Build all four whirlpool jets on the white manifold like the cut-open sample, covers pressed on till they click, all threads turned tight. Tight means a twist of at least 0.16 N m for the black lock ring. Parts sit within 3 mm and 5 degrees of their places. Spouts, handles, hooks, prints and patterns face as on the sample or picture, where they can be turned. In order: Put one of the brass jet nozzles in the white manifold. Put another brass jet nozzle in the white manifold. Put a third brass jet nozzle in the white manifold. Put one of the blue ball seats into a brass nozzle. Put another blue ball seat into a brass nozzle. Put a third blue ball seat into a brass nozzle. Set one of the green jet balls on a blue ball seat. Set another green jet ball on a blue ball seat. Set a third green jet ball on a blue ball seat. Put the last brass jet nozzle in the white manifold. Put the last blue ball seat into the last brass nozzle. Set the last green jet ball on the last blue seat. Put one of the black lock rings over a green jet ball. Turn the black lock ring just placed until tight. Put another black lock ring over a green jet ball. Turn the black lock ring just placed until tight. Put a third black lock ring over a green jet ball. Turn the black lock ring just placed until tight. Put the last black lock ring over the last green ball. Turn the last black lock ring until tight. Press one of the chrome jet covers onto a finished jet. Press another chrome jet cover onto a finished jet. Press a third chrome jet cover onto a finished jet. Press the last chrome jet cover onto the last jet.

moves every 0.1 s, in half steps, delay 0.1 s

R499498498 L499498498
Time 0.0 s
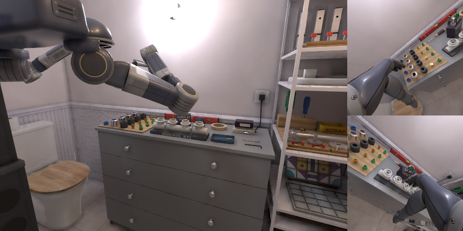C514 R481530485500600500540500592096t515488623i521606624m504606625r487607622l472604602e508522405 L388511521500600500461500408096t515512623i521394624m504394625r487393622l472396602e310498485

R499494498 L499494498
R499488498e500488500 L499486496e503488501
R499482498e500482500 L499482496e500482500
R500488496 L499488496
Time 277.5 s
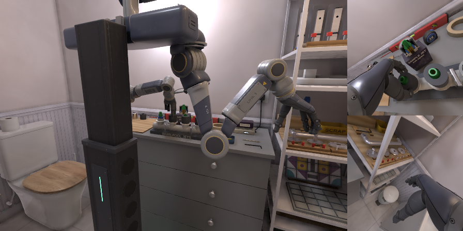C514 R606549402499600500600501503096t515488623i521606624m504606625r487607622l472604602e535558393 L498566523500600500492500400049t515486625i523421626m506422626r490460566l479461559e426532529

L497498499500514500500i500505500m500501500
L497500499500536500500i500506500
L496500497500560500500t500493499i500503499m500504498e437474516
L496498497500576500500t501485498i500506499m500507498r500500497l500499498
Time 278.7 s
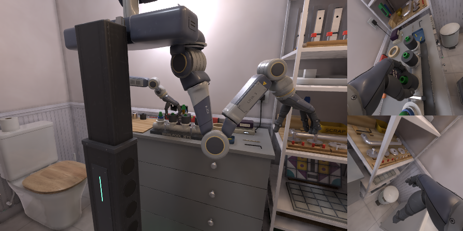C514 R606549402499600500600501503096t515488623i521606624m504606625r487607622l472604602e535559393 L497566523500600500400500497045t519485624i523424625m506426625r490460559l479460554e395508535

L498498496499558498500
L497498495499542498500t492482497i499514498r499499498l500499498e510512502
L496498493499522498500t489482497
Lt487482496i500513498r500499499
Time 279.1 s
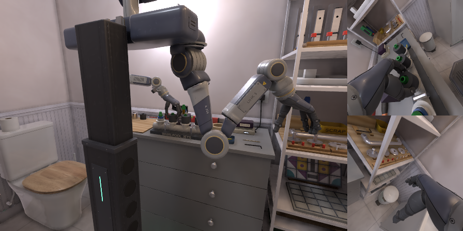C514 R606549402499600500600501503096t515488623i521606624m504606625r487607622l472604602e535558393 L498566523501600500405501532044t522484625i523424626m505426625r490458556l478459551e397505536

hold
Lt486482496i500512498r500498500
Lt493491499i499506499m501505499r500499500
L496502502t502500500i499499500m500501500r500501500
L497502504501502502500t502502500i499498500m500499500
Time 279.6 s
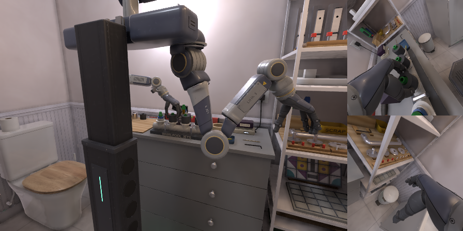C514 R606549402500600500600500503096t515488623i521606624m504606625r487607622l472604602e535558393 L497566523501600500406501533045t520484625i524425626m505425625r490457556l478459551e396505536

Lt501503500i499497500m500498500
Lt499504500i499497500m500497500
Lt498507500i500492500m500492500r500501502l500501501
L497492499t496508500i500489500m501488500r500501506l500501503
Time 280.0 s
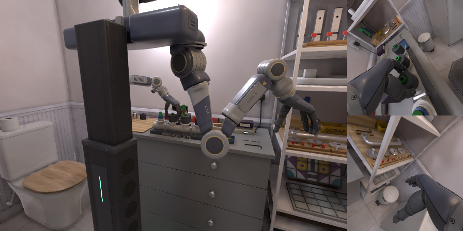C514 R606549402499600500600501503096t515488623i521606624m504606625r487607622l472604602e535558393 L497566523500600500406500534052t522488625i523420626m505422625r490459556l478459551e397505536

L497478499t495506500i500492500m501491500l501503504
L491460509500492500500t495503500l501501505
L479440524500480500500r500500502e471458497
L466428540500472500500r500500502l500500502e457448490
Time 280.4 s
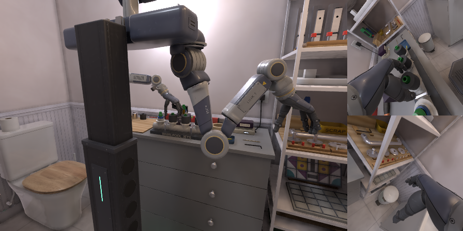C514 R606549402499600500600501503096t515488623i521606624m504606625r487607622l472604602e535559393 L496560525500600500404500529069t516495625i523411626m506411625r490460562l479461556e394500536

L456428554500472500500r500500502l500500502e453458483
L449434566500472500500r500500502e451466478
L445442573500472500500r500500502l500500502e450470476
L441450575500472500500e456478475
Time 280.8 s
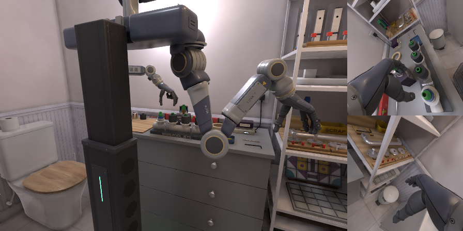C514 R606549402500600500600500503096t515488623i521606624m504606625r487607622l472604602e535559393 L486545538500600500400500507069t516495625i523411626m506411625r490460565l479461558e382492531

L441456577500472500500e460482473
L440462580500472500500e469482478
L438470581500472500500e474486480
L437476584500470500500e478490482
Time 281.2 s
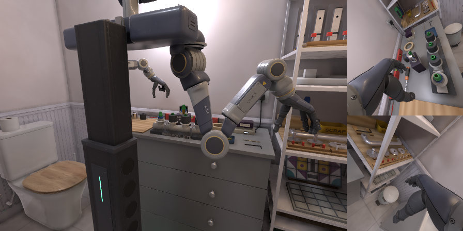C514 R606548402500600500600500503096t515488623i521606624m504606625r487607622l472604602e535558393 L473535556500600500401500486069t516495625i523411626m506411625r490460566l479461559e374488526

L437482584500470500500e484490486
L437490584500472500500e488496490
L435500584501472502500e492500493
L435508584501472502500e496506497
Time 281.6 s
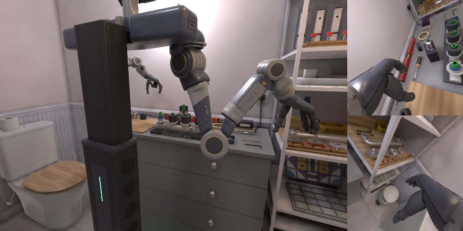C514 R606548402500600500600500503096t515488623i521606624m504606625r487607622l472604602e535558393 L459532575501600500407500464069t516495625i523411626m506411625r490460566l479461559e371487523

L436518582500472500500e500510500
L440530580502472499500e501512502
L444546575503472501500
L449560566501472502500
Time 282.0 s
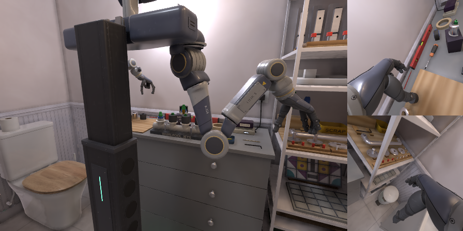C514 R606548402500600500600500503096t515488623i521606624m504606625r487607622l472604602e535558393 L445538594501600500417500444069t516495625i523411626m506411625r490460566l479461559e372491523

L457574556500472500500
L465584547502472499500e510534506
L473594536503470501500e513534507
L480592523501470502500e511532504
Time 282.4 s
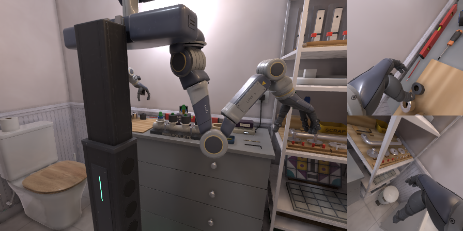C514 R606549402500600500600500503096t515488623i521606624m504606625r487607622l472604602e535558393 L436556607500600500431500428069t515495625i523411626m506411625r490460566l479461559e374499525

L490586512500472500500e513532504
L496572504502474499500e511524504
L498552501503480501500e509512504
L499530498501486502500
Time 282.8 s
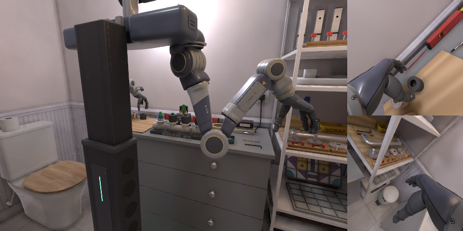C514 R606548402500600500600500503096t515488623i521606624m504606625r487607622l472604602e535558393 L434574610500600500448500415069t515495625i523411626m506411625r490460566l479461559e376504526

L501510497
hold
L499498498
hold
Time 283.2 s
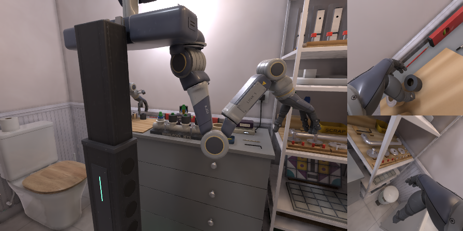C514 R606549402500600500600500503096t515488623i521606624m504606625r487607622l472604602e535559393 L434576609500600500451500413069t515495625i523411626m506411625r490460566l479461559e377504526

L499506498t500497500i500503500m500505500
L499518498
L498526496t499497500m500505500
L500528496t499497500i501503500m500505500
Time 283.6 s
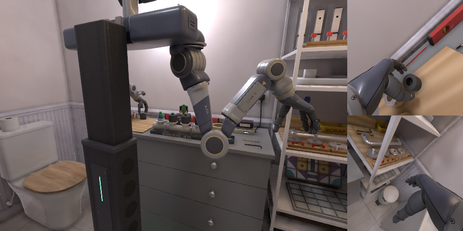C514 R606549402500600500600500503096t515488623i521606624m504606625r487607622l472604602e535559393 L434580609499600500451500413063t515493625i523414626m506416625r490460566l479461559e377506526

L501524497t500497500m500505500
L499516498t500497500i500503500m500505500
L499510498t500497500i500504500m500505500
Lt500497500m500505500
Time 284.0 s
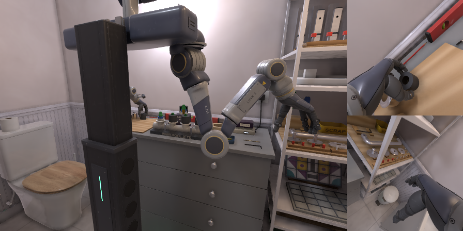C514 R606549402500600500600500503096t515488623i521606624m504606625r487607622l472604602e535559393 L434584609500600500451500413056t515490625i524417626m506421625r490460566l479461559e378509526

Lt500496500i500504500m500505500
Lt500496500i500505500m500505500
Lt500501500i500506500m501500500
Li500506500
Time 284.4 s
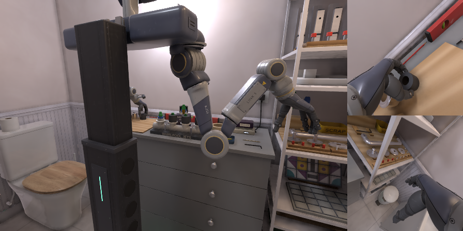C514 R606549402500600500600500503096t515488623i521606624m504606625r487607622l472604602e535559393 L434584609500600500451500413049t515488625i524423626m506425626r490460566l479461559e378509526

L500490496502498499500i500507499
L503478492502496499500t500498499i500502499m500502499e495480503
L510462479500492500500t501491499i499503499m499504499r500500499l500500499e487460500
L522446460500488500500t501484498i499504499m499506498r500500497l501500497
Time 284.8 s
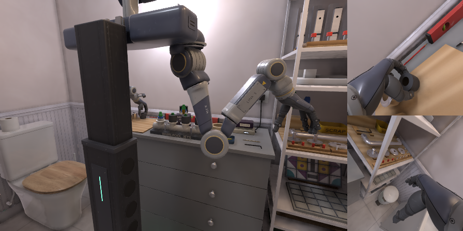C514 R606548402500600500600500503096t515488623i521606624m504606625r487607622l472604602e535558393 L434581608500600500453500412048t515489624i524426625m507426625r490460566l479461559e377507526

L535438440500484500500t501484498i499507499m500507498
L543438426499484498500i499508499r500500497l501499497
L548444417499484498500t501485499i499509499m500508499r500500497l501500498
L549450415498484501500l500500498e495468498
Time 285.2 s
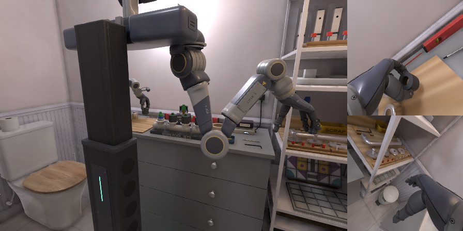C514 R606549402500600500600500503096t515488623i521606624m504606625r487607622l472604602e535559393 L444567592500600501465501406045t515487624i524426625m506427625r491460562l479460555e372495524

L550456412498484501500m500508498r499500497l500500498e506470508
L553460410497484499500e513482512
L553462410499486498500t501484498m500507498r500499497l500499498e519488515
L550464409500486500500e527486522
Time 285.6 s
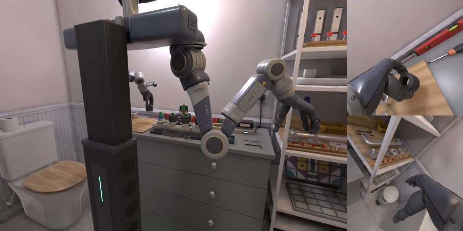C514 R606549402500600500600500503096t515488623i521606624m504606625r487607622l472604602e535558393 L455558573500600501476501403045t515488625i524427626m506428625r490460559l479460553e374490525

L550466408498484501500e540490529
L549470406497484499500r499499499l500499499e553494534
L550474405497484499500e569494539
L550474405498484501500e584496542
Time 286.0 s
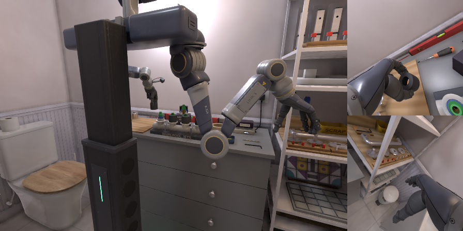C514 R606548402500600500600500503096t515488623i521606624m504606625r487607622l472604602e535558393 L466551553500600501488501401045t515488625i524427626m506427625r490458557l478459552e385488533

L547480407498486501500r500499499l500499499e590502540
L542488411498486501500e596504534
L534496429498486501500
L521504453500488500500e564506515
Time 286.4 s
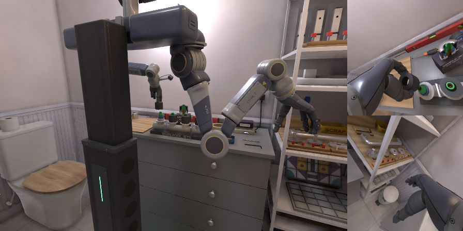C514 R606549402500600500600500503096t515488623i521606624m504606625r487607622l472604602e535559393 L476548534500600501499501400045t515488625i524427626m506427625r490458556l478458551e405489540

Re501500502 L508506476500492500500e537494506
L500504491e513494503
Le504494500
hold
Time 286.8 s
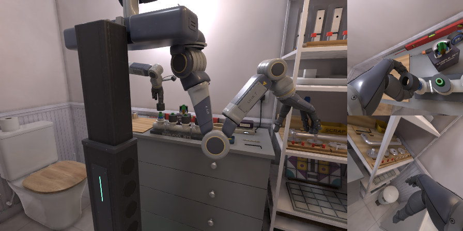C514 R606549402499600500600501503096t515488623i521606624m504606625r487607622l472604602e535558393 L477549531500600501503501400045t515488625i524427626m506427625r490458556l478458551e410488541

hold
L499500498e494522501
Le491548500
Le492564497
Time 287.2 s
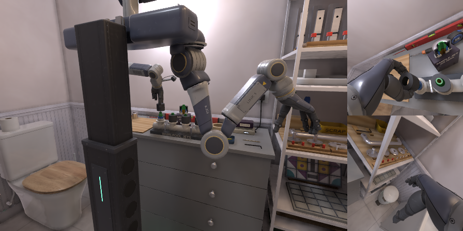C514 R606549402499600500600501503096t515488623i521606624m504606625r487607622l472604602e535559393 L477549531500600500503500400045t515488625i524427626m506427625r490458556l478458551e410493541

L497498499e493568495
Le498564492
Le501564488
L499502498e501556488
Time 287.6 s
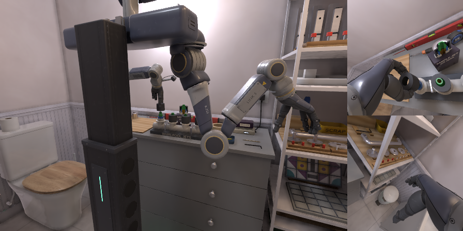C514 R606549402499600500600500503096t515488623i521606624m504606625r487607622l472604602e535559393 L477549531500600500502500400045t515488625i524427626m506427625r490458556l478458551e409507539

L498514501e495526494
L495528503e485496501
L495536503499500498500e486480503
L496540502e493478504
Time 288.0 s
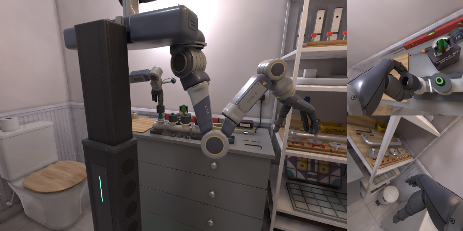C514 R606549402500600500600500503096t515488623i521606624m504606625r487607622l472604602e535559393 L477555532500600500502500400045t515488625i524427626m506427625r490458556l478458551e407509538

L497538499e498492501
L497530499e499504498
L497524499
L497518499
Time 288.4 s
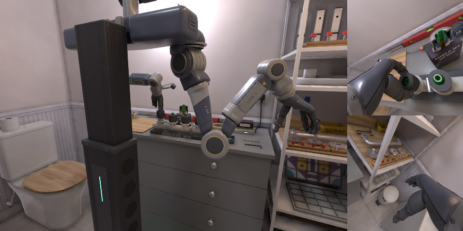C514 R606549402499600500600500503096t515488623i521606624m504606625r487607622l472604602e535559393 L477562532500600500502500400045t515488625i524427626m506427625r490458556l478458551e407509538

L499514498
L499510498
L497504499500510500500
L497500499500526500500
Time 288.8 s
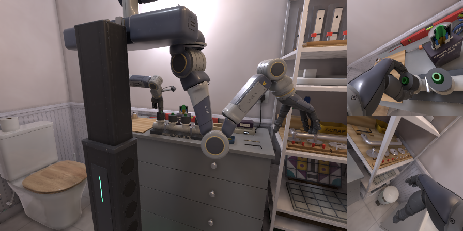C514 R606549402500600500600500503096t515488623i521606624m504606625r487607622l472604602e535559393 L477564532500600500501500400045t515488624i524427626m506427625r490458556l478458551e407510538

L499500498500546500500
L500500500500566500500
L500500500500586500500
L499500498500598500500e407436467
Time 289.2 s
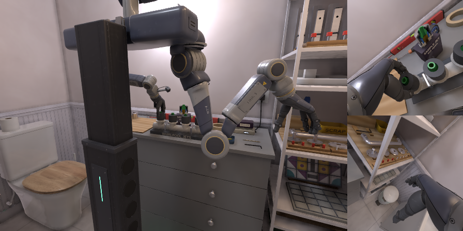C514 R606549402500600500600500503096t515488623i521606624m504606625r487607622l472604602e535559393 L477564532499600500452499412045t515488625i524427626m506428625r490458556l478458551e391502534

L499502498499598498500t499484498i499507499m500507498r500499500e431414470
L498502496499594498500
L498502496499578498500
L499502498499556498500e520420499
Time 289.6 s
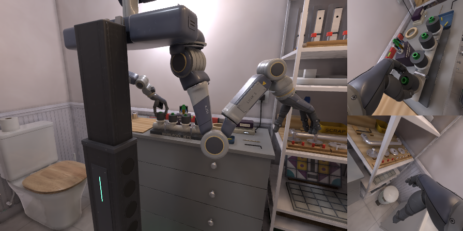C514 R606549402499600500600501503096t515488623i521606624m504606625r487607622l472604602e535559393 L478564532500600500407500463045t515487624i524426626m506427625r490457556l478458551e382481530

L497500499500544500500e513452500
L498500501500540500500e504492500
L498502501500540500500e488536499
L498502501500548500500e473588496
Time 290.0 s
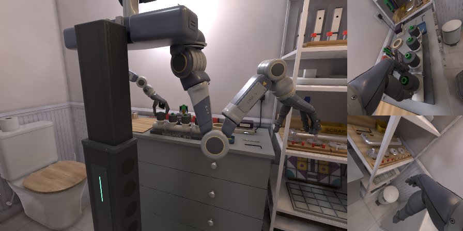C514 R606549402499600500600501503096t515488623i521606624m504606625r487607622l472604602e535559393 L478564532500600501400500494045t515487624i524426626m506427625r490457556l478458551e382478530

L498500501498560501500e477622494
L497500499498566501500e498620496
L497502499500576500500
L497502499501592502500
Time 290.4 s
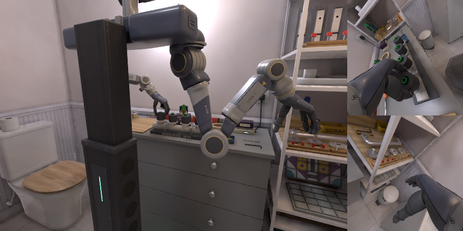C514 R606549402499600500600501503096t515488623i521606624m504606625r487607622l472604602e535559393 L478564531501600500410500543045t516486624i524426626m506427625r490457556l478458551e381501530

L499502498499604503500i499510498e583520539
L496502497499606503500
L496502497498596501500e589494533
L497500499498578501500
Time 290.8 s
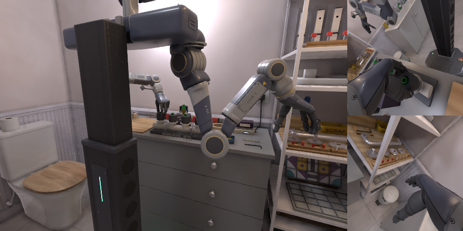C514 R606549402499600500600501503096t515488623i521606624m504606625r487607622l472604602e535559393 L478565531501600500464500593045t516486624i524426626m506427625r490457556l478458551e399503537

L497500499501550502500
L497500499501522502500
hold
hold
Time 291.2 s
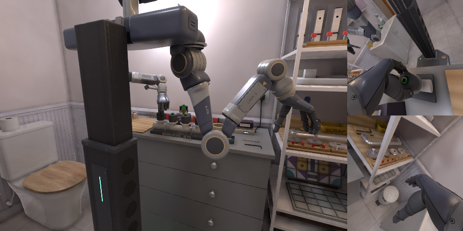C514 R606549402500600500600500503096t515488623i521606624m504606625r487607622l472604602e535559393 L478564530500600500486500599045t515486624i524426626m506427625r490457556l478458551e405503539

L498500501501498502500t498489499i499507499m500507498
L498500501501494502500t500496500i500502500m500502500
Lt500501500i500499500m500499500
L498500501500498500500t501502500i500498500m500498500
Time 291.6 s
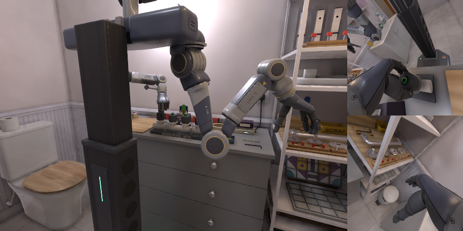C514 R606549402500600500600500503096t515488623i521606624m504606625r487607622l472604602e535559393 L478564531500600500484500599047t515487625i524424626m507425626r490457556l478458551e405503539

L498500501500494500500t501504500i500497500m500497500
L497500499500486500500t500505500i500497500m500497500
L496500497500464500500t500503500i499492500m500492500r500502503l500502503e469502491
L496500497500440500500t499500500i499494500m500494500r500501503l500501503
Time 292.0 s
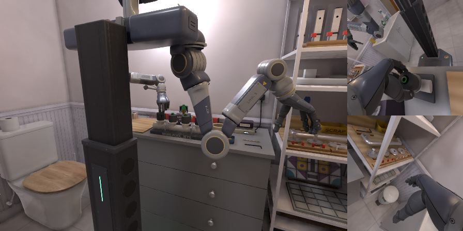C514 R606549402499600500600501503096t515488623i521606624m504606625r487607622l472604602e535559393 L478565531500600500475500597055t515491625i525421626m507422626r490457556l478458551e403503538

L496498497500416500500t500499500i499497500r500502507l501502505e424500474
L497498499500400500500r500500504l501501503
L497498499500396500500t500499500r500500504l500500502e417488461
L497498499499400498500r500500502l500500502e434468466
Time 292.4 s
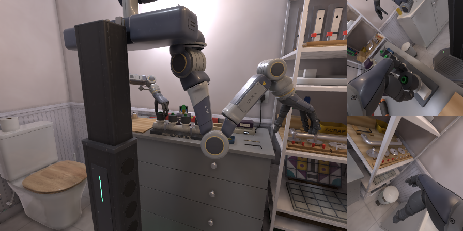C514 R606548402500600500600500503096t515488623i521606624m504606625r487607622l472604602e535559393 L478565531499600500415499552059t515490624i523416626m507416626r490459563l478460556e383502531

L499498498499422498500r500500502e462442483
L501498497499444498500l500500502e491422500
L499500498500454500500r500501501e513408507
L499500498500456500500r500501501e524408508
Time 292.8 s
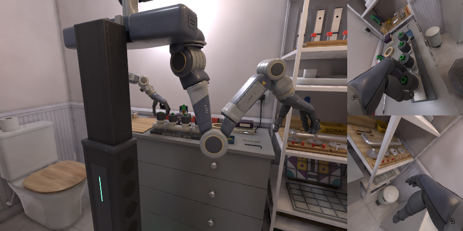C514 R606549402499600500600501503096t515488623i521606624m504606625r487607622l472604602e535558393 L477565531499600500400499505059t515490624i523416626m507416626r490459565l478460558e380486529

L499498498500458500500r500501501
L498498496500458500500l501501501
L498498496499458498500
L499498498499456498500
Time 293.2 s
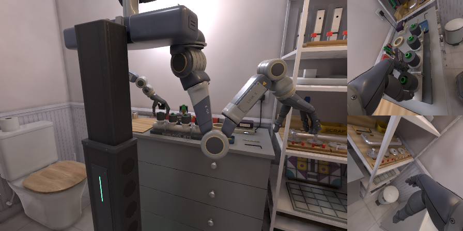C514 R606549402500600500600500503096t515488623i521606624m504606625r487607622l472604602e535558393 L477565531499600500402499478059t515490624i523416626m507416626r490460566l478461559e383476530

L498500501500456500500
L499500503500454500500e495564503
L500500500500432500500
L500498500503406501500e552598523
